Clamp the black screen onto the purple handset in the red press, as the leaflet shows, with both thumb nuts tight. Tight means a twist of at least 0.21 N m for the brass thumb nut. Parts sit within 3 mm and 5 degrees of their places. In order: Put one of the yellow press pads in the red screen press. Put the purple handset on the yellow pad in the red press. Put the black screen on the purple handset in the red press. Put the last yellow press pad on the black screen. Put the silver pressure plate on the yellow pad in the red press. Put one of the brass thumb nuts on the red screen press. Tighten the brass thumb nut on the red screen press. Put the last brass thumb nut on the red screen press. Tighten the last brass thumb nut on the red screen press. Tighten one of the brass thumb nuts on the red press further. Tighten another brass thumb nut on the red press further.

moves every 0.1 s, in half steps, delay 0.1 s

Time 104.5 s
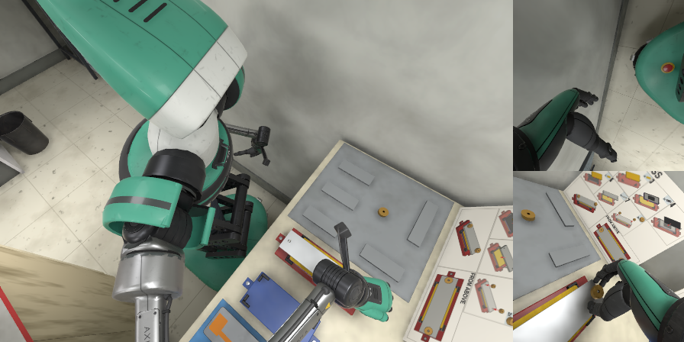C560 R557667263499600500600501503036t515521624i524573626m506572625r490540564l479539558e463608214 L477744415420560508443430456096t515512623i521394624m504394625r487393622l472396602e423670413

R498500498502406498500e481506495
R500500498502410498500r500500501
R500500498502410498500
R500500498502404500500
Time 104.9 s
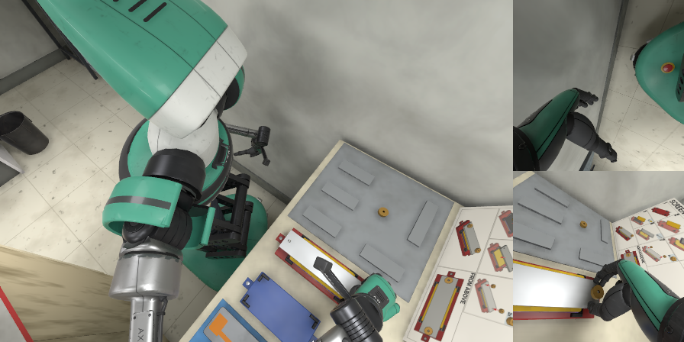C560 R557667263500600499578501563036t515521624i524572625m507572625r490540566l478539559e463609213 L477744415420560508443430456096t515512623i521394624m504394625r487393622l472396602e423670413

R500500498502398500500
R500498500502396500500
R500498500502394502500
R502498500502392502500
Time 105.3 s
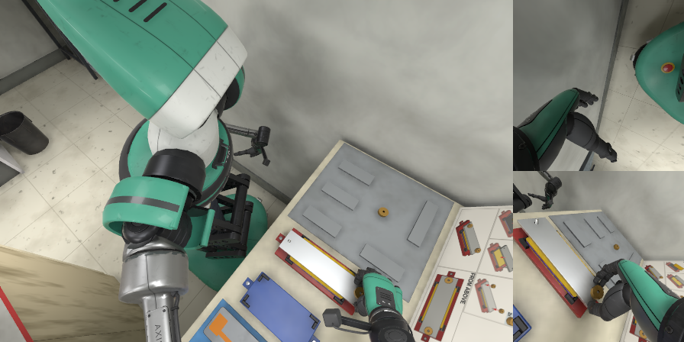C560 R557666262500600500516500599036t515521624i524572625m507572625r490540566l478539559e476608217 L477744415420560508443430456096t515512623i521394624m504394625r487393622l472396602e423670413

R502500500502392502500e596492546
R500500500500392500500
R500498500498392500500
R500500500498392502500e576492557
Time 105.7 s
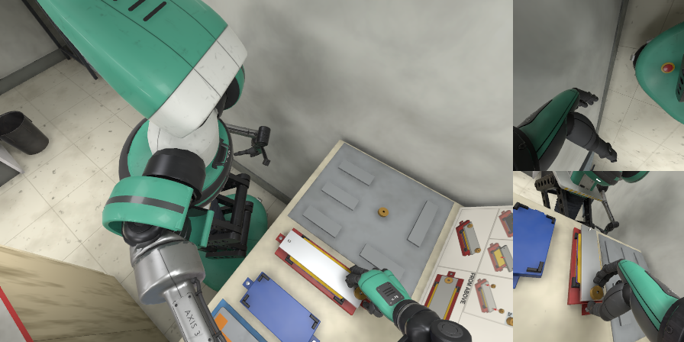C560 R557667262501600501443500582036t515521624i524572625m507572625r490540566l478539559e494608226 L477744415420560508443430456096t515512623i521394624m504394625r487393622l472396602e423670413

R502498500498406502500
R502496500498444502500
R500498500498480502500
hold
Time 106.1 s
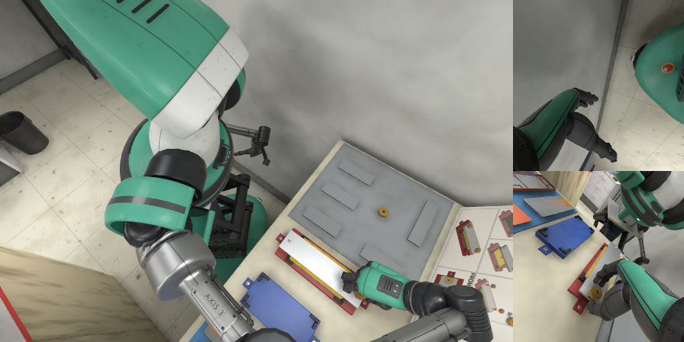C560 R557666263500600500414500551036t515521624i524572625m507572625r490540566l478539559e502606233 L477744415420560508443430456096t515512623i521394624m504394625r487393622l472396602e423671414

hold
R500498498500502500500t500504500i500496500m500497500
R500498498500508500500t500510500i500495500m500495500
R500498498500518500500t500505500i500495500e489496492
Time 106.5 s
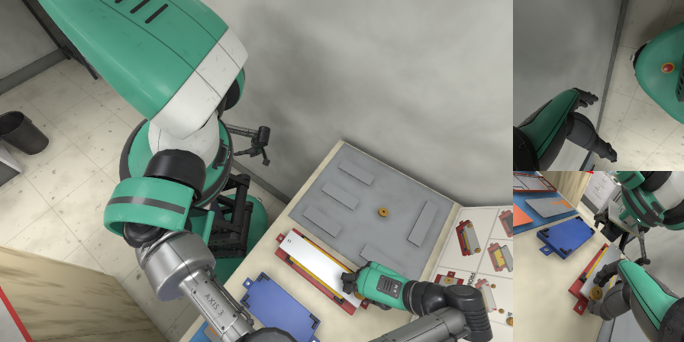C560 R557666262500600500415500552029t515525624i524569626m507569625r490540566l478539559e502607233 L477744415420560508443430456096t515512623i521394624m504394625r487393622l472396602e423671414

R498500500500532500500t500504500i500494500m500495500
R498500500500552500500t500499500i500495500m500495500
R498500500500574500500t500501500i500499500m499500500e454500462
R500498500500592500500t502513496i499496498m499496498r500500499l501500499
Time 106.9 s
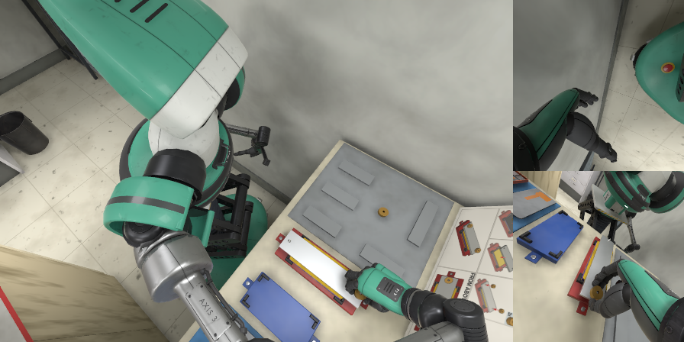C560 R557667262500600500438500578024t514526625i524564626m507566625r490540566l478539559e496606228 L477744415420560508443430456096t515512623i521394624m504394625r487393622l472396602e423671414

R500498500500604500500t503524493i498491497m499491496r500500497l501500497
R500500502500608498500t503527490i498488496m500488495e407504448
R500498502500610498500i498487496m500487495r500500497l501500497
R500498502500610498500t503525491i498486496m500487495r500500497l501501497e403502462
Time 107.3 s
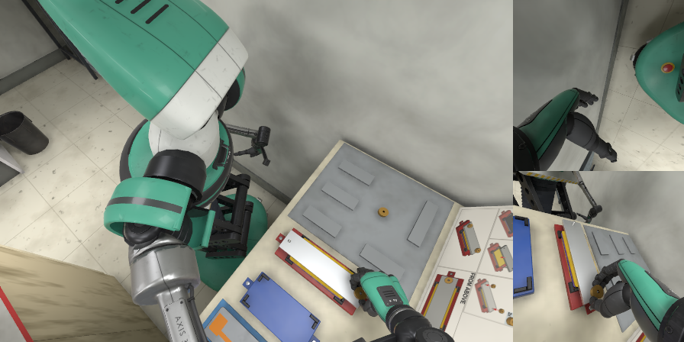C560 R557667262499600499508501600019t514530624i523563625m506565625r490540563l479539556e479607218 L477744415420560508443430456096t515512623i521394624m504394625r487393622l472396602e423671414

R500500502500608498500t503522493i499488496m499488496
R500500502500602498500t503523492m499488495r500500497l500500498
R502500500500596498500t503521493i498489496m500489496r500500497l500500498
R502500500500592498500t503519494i498491497m500490496l500500498
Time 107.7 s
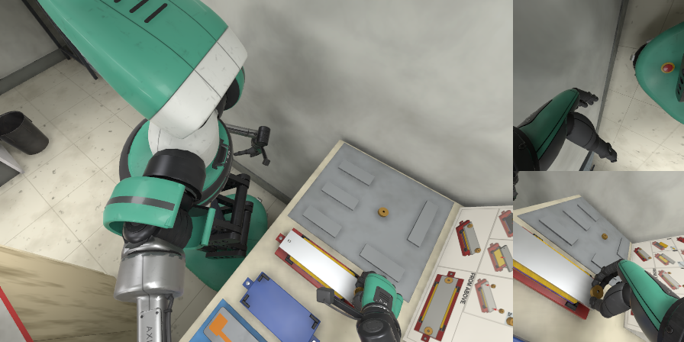C560 R557667262499600499572501569019t514530624i524563625m506565625r491540559l479539553e464609214 L477744415420560508443430456096t515512623i521394624m504394625r487393622l472396602e423671414

R502500500500590498500t502518495m500491497r499501498l500501498
R502500500500590500500t502517495i498492497
R500500498500592500500t502517495m500492497l500501499
R502500498500598500500t502516495i498492498r500501499l500501499
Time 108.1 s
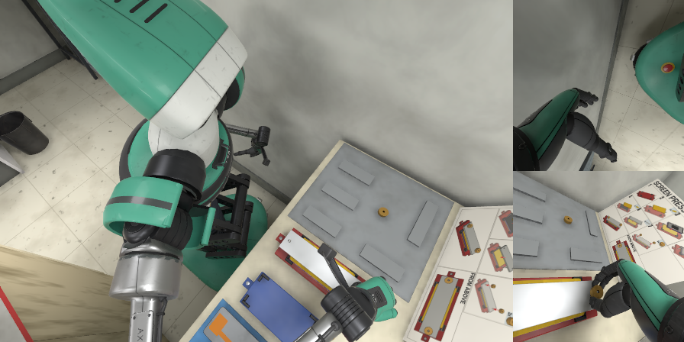C560 R557667263499600500599501513020t514530624i524563625m506565625r490541557l479540552e461609213 L477744415420560508443430456096t515512623i521394624m504394625r487393622l472396602e423671414

R502500498500604500500
R502500498498608500500t502517494i499490497r500502499e582468522
R502500498498610500500
R502500498498610500500
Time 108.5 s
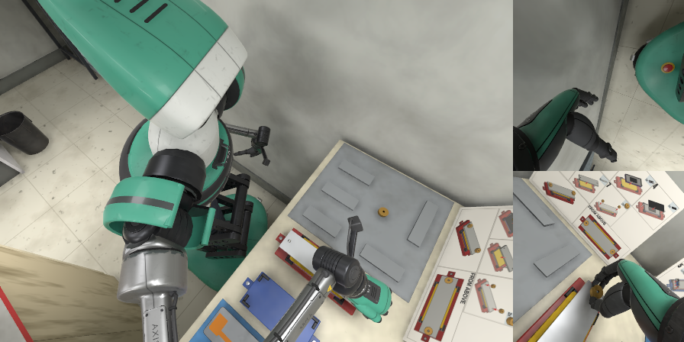C560 R558667263500600500582500442020t515529624i524563625m506565625r490543556l478541551e476604217 L477744415420560508443430456096t515512623i521394624m504394625r487393622l472396602e423671414

R500500498500610500500e599472551
R500498498500610500500t502519494m499491497l500501500
R500498498500610502500t503520494e582486556
R498500498500604502500e570492554
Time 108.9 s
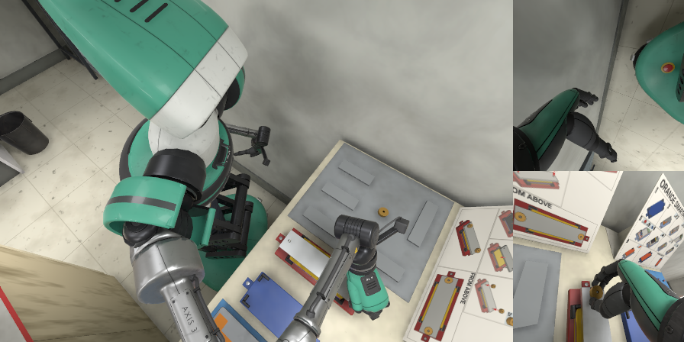C560 R558667262501600500518500402019t514529624i525562625m506564625r490543556l478542551e494601228 L477744415420560508443430456096t515512623i521394624m504394625r487393622l472396602e423670414

R498498498500570502500m500492497
R498498500500530502500
Rt502519495
Rt502517495i498493498m500494497
